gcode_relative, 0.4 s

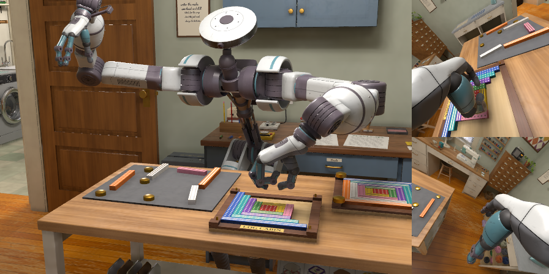R 631 -406 1258, 0 0 -100, 100 0 0, 119, tips 21 -14 152, 30 130 154, 6 130 155. L 815 447 927, -6 -6 -100, -45 89 -3, 12, tips 24 -35 133, 26 -81 136, 9 -55 92. Base. Camera 2043 883 1383, -86 -45 -23, -46 89 -1

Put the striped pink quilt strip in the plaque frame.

T2 G91 G1 X-43.6 Y-80.2 Z8.0 A0.2 B-1.0 C14.9 S11.9
T2 M100 (middle) 0.0 0.0 1.2
